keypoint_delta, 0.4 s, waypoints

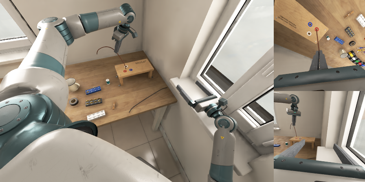R 303 491 430, -34 7 94, 94 8 33, 128. L -145 440 710, -36 91 18, -43 0 -90, 4. Camera 1490, 0 79 62, 100 0 0

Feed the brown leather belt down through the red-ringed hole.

R500500500500500500500500500 L506519496488492512484492504
